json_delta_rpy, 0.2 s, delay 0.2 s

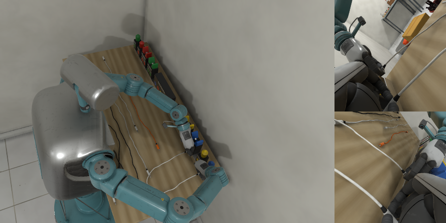R 534 -282 52, 15 0 -99, -3 100 0, 0, tips 19 37 106, 19 55 108, 6 45 63. L 534 -156 54, 18 -22 -96, 6 98 -21, 0, tips 19 -36 107, 19 -55 108, 7 -45 62. Base. Camera 28 -665 1295, 33 51 -80, 91 -41 11

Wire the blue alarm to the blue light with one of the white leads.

{"right": {"position": {"x": 6.4, "y": -0.3, "z": 0.9}, "thumb": {"thumb_x": 0.1, "thumb_y": 1.3, "thumb_z": -0.1}, "index": {"index_x": -0.6, "index_y": -0.9, "index_z": 0.1}, "middle": {"middle_x": 0.0, "middle_y": 0.0, "middle_z": -1.2}}, "left": {"position": {"x": 6.6, "y": 1.6, "z": 0.2}, "grip": 0.01, "thumb": {"thumb_x": 0.2, "thumb_y": -1.2, "thumb_z": 0.0}}, "base": {"forward": -0.4, "left": 0.0, "turn_left": 0.0}}
